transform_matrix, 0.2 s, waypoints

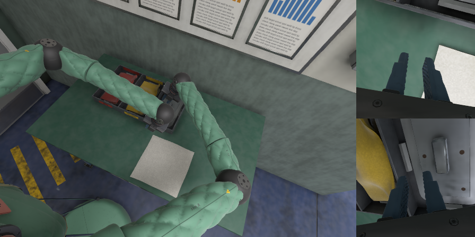R 833 -141 899, 0 36 -93, 1 -93 -36, 22. L 635 -144 897, 0 37 -93, 1 -93 -37, 22. Base. Camera 267 -377 1735, 50 13 -86, 40 -91 10
right matrix: 1.000 0.014 0.003 0.833 0.012 -0.932 0.361 -0.141 0.008 -0.361 -0.932 0.899; gripper: 0.022
left matrix: 1.000 0.012 0.001 0.635 0.011 -0.930 0.368 -0.144 0.006 -0.368 -0.930 0.897; gripper: 0.022
base: 0.000 0.000 0.000

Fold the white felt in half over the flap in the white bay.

right matrix: 1.000 0.017 -0.006 0.784 0.018 -0.958 0.287 -0.174 -0.001 -0.287 -0.958 0.896; gripper: 0.052
left matrix: 1.000 0.017 -0.003 0.587 0.017 -0.960 0.281 -0.177 0.002 -0.281 -0.960 0.896; gripper: 0.052
